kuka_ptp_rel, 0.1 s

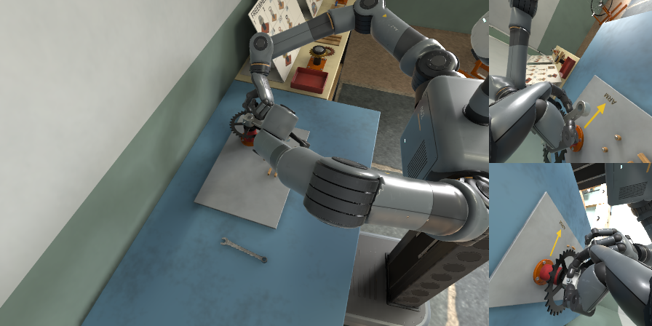R joints 77 74 -89 84 -30 65 24, 580 -161 940, 49 46 -74, -79 59 -16, 3, tips 16 30 108, 25 55 110, 6 44 72, -13 40 64. L joints 113 47 -119 105 -17 14 93, 488 -105 940, 32 -14 -94, 19 98 -8, 4, tips 17 -31 107, 25 -59 109, 6 -45 63, -14 -43 56. Torso joints 578. Camera 403 590 1682, 16 -59 -79, -97 -23 -3

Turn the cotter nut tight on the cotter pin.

R: PTP_REL {A1 -1.24, A2 -4.95, A3 -0.58, A4 -8.15, A5 5.61, A6 8.39, A7 2.50}
R: GRIP(0.6)
L: PTP_REL {A1 0.08, A2 0.03, A3 -0.03, A4 0.11, A5 -0.02, A6 -0.06, A7 0.04}
L: GRIP(0.0)
